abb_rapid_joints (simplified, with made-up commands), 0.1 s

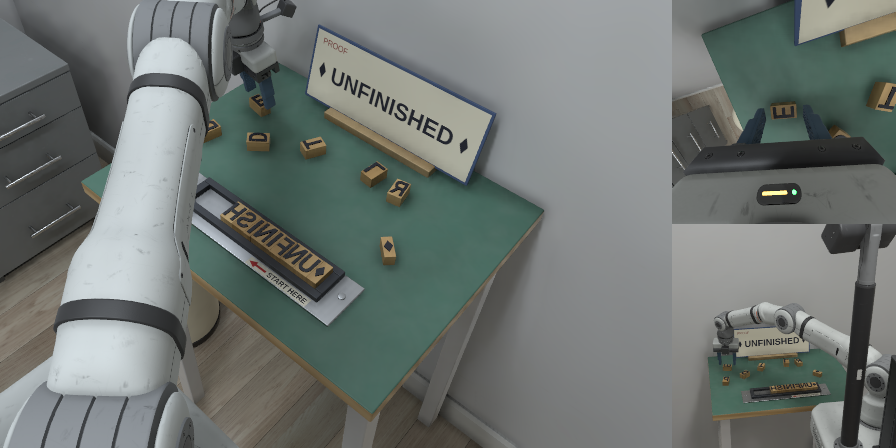R joints -41 72 42 -9 60 55, 663 482 41, 17 -3 -98, -17 -99 0, 54. Torso joints 569. Camera 36 -217 745, 52 41 -75, 66 -75 5
MoveAbsJ [-40.8,72.2,41.6,-9.0,59.9,54.7], v10, fine, tool0;
g_MoveTo 53.8;
Set_torso [569.2];

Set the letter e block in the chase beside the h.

MoveAbsJ [-40.8,73.3,41.3,-9.0,59.1,54.8], v80, fine, tool0;
g_MoveTo 42.8;
